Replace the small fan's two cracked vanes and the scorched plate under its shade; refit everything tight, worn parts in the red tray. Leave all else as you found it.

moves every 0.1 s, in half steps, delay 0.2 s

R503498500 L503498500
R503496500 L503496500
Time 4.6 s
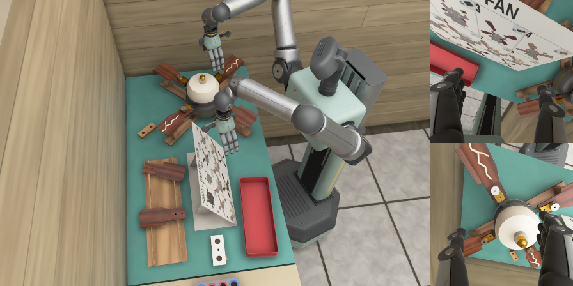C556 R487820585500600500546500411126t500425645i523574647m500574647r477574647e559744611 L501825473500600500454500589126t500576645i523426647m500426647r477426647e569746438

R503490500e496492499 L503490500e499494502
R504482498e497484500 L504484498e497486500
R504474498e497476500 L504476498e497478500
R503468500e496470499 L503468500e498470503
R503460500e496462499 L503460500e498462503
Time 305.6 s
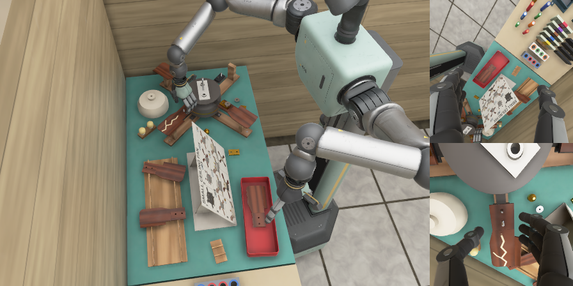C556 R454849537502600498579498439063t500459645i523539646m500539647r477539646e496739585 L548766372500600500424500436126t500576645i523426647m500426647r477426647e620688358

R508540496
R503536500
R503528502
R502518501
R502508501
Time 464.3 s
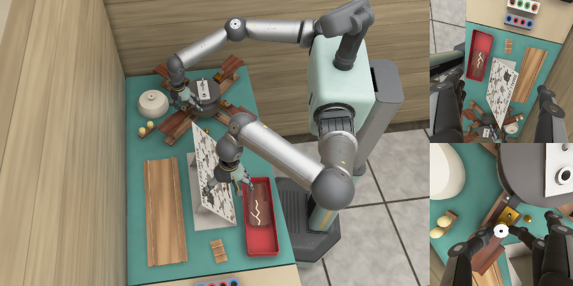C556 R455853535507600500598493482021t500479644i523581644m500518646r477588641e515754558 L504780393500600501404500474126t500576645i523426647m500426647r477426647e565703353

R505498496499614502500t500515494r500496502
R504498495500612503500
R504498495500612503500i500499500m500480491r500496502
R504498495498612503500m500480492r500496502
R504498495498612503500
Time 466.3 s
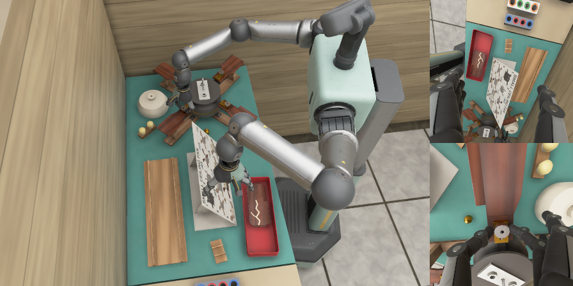C556 R454853535494600503419493558025t500478644i523578645m500521647r477578645e519764568 L504780393500600500404500474126t500576645i523426647m500426647r477426647e565703352

R504498501500486500500t500499500m500499499
R503498502500442500500
R503498502501402498500e499478509
R503498502501386498500
R503498502500384497500
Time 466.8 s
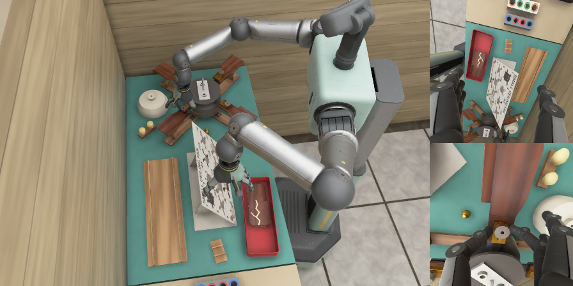C556 R455853535493600502405493531027t500476644i523578645m500521646r477578645e520764569 L504780393500600501404500474126t500576645i523426647m500426647r477426647e565703352

R503498502500384497500
R500498503500382497500i500508496m500502500r500508496
R502498501500382497500i500511494m500502501r500511494e492474484
R502498501500384500500
R502496504500384500500
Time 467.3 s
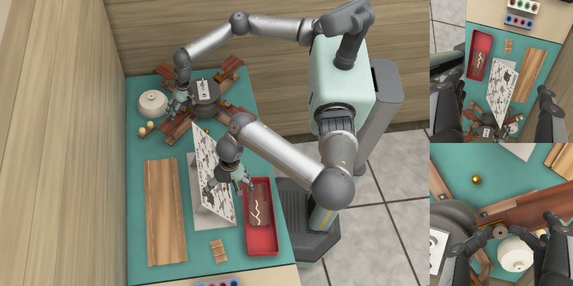C556 R455854534497600494437494423028t500476644i523583642m500522646r477584642e519756570 L504781393500600500404500474126t500576645i523426647m500426647r477426647e565703353

R500496503501384498500
R502498501501382498500e486476458
R502498501500382497500i500501500
R502500501500384497500t500501501
R503500502501384498500
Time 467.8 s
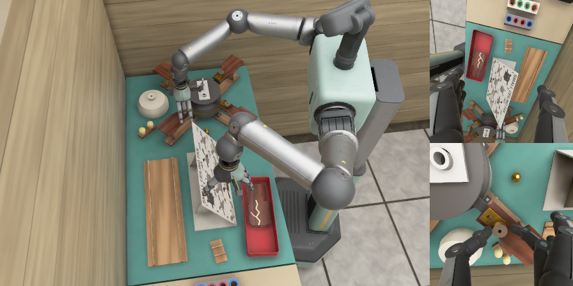C556 R455853534502600494530493405030t500475644i523588639m500523647r477589639e517751566 L504780393500600500404500474126t500576645i523426647m500426647r477426647e565703353

R502494501500384500500
R503496502501386498500i500502499r500503499
R503498502501386498500t500499500i500508495m500501500r500508495e496510475
R503498500500384497500i500509493r500509494e497526483
R505500504500382497500i500508494r500507494e499520492
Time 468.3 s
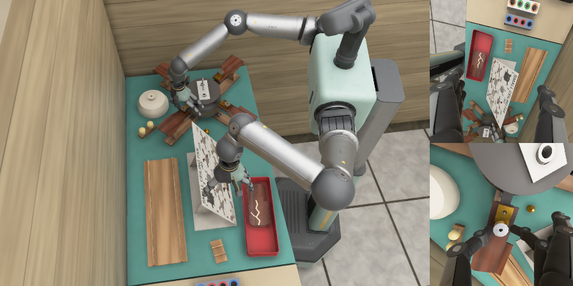C556 R455853534507600500598493480029t500476645i523591638m500523647r477591638e514745556 L504780393500600501404500474126t500576645i523426647m500426647r477426647e565702352

R503498502501382498500r500506495e499504492
R505500504501384498500e498498496
R504498501500382497500i500504496r500503498e499500502
R502496501498384499500r500504496e500494510
R504500501501382498500i500503497r500503497e501500513
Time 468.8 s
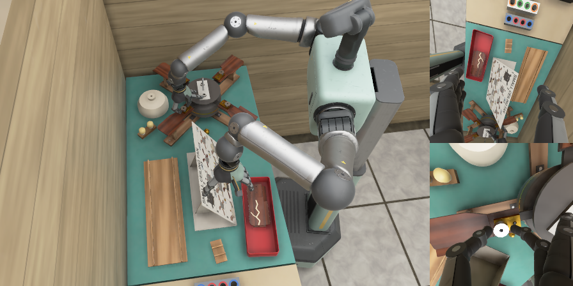C556 R455853535503600506553493584031t500475645i523600632m500524647r477600632e514746556 L504780393500600500404500474126t500576645i523426647m500426647r477426647e565703353

R503498502501382498500r500502498
R505500504500392497500t500503500m500498500
R502498504498418499500t500506500i500503497m500495500
R503498502500448500500
R503498502500476500500t500506500m500495500
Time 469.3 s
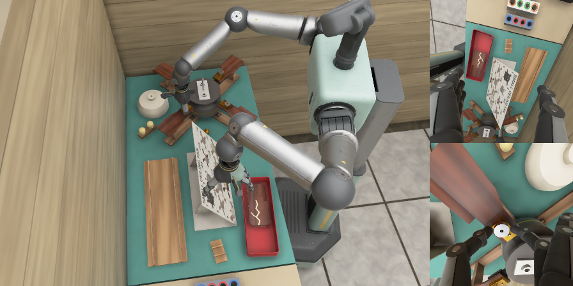C556 R455853535497600506464493593029t500476645i523600632m500523647r477602629e515743559 L504780393500600501404500474126t500576645i523426647m500426647r477426647e565703353

Rt500502499m500498499
Rt500508497i500502498m500488496r500497502
Rt500513495i500499501m500480492r500494505
R503498502500512500500t500516493i500496503m500476489r500494505
R503498500499554502500i500494504m500477490r500494505
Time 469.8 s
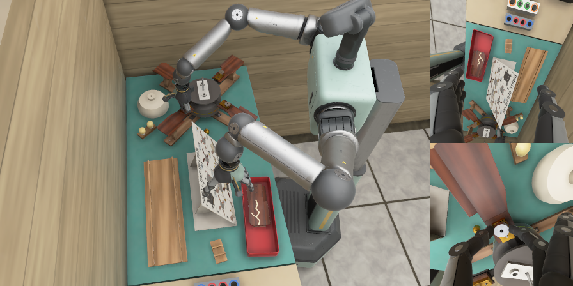C556 R455853535496600506450493586022t500480645i523598634m500519646r477600631e515741560 L504780393500600501404500474126t500576645i523426647m500426647r477426647e565703353

R503498500500594503500t500517493i500494504m500477490r500494505
R503496500500612503500t500516494i500493504r500493505
R503496500499616502500i500493504r500493504
R503496500499618502500i500493504r500493504
R503496500500616503500i500493504r500493504
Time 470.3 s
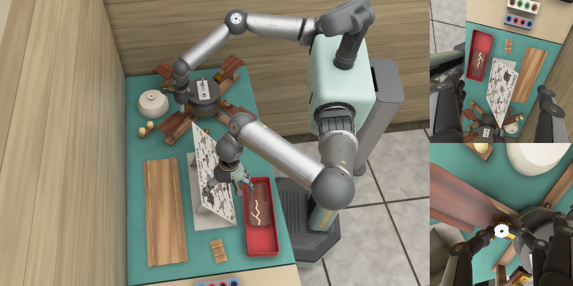C556 R454853535501600507528493596020t500481644i523588640m500519646r477590639e515748558 L504780393500600501404500474126t500576645i523426647m500426647r477426647e565703353

R506496499500618503500i500493504r500493504
R506496499499616502500i500494503r500493504e499520487
R506498499499616502500e501508491
R504496498500616503500
R505496496500616503500
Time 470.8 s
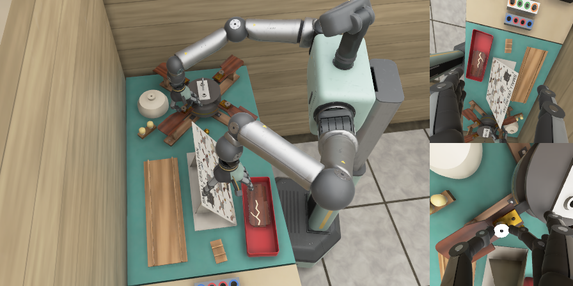C556 R454854535507600502598493518020t500480645i523579645m500519646r477580644e515754557 L504780393500600500404500474126t500576645i523426647m500426647r477426647e565703352

R505498496498618503500
R505498496498616503500
R506498495499614502500
R505498494499616502500
R505498494500616503500
